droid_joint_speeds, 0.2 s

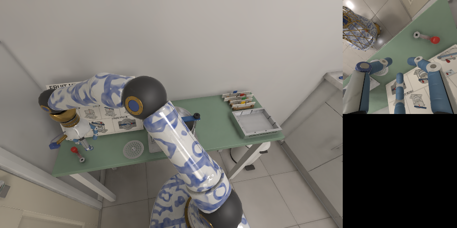R joints -31 43 33 77 -23 68 45, 402 423 969, -1 -1 -100, 94 35 -1, 39, tips 0 -28 146, 24 14 147, -24 14 147. Torso joints 528. Base. Head -11 50. Camera 16 137 1548, 63 -12 -77, -19 -98 0

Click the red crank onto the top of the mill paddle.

[-0.35, 0.61, 0.12, -0.66, -0.34, 0.15, -0.96, 0.72, 0.000, 0.000, 0.000, 0.000, 0.000, 0.000, 0.000, 0.000, 0.000, 0.000, 0.000, 0.000, 0.00, 0.00, 0.00]
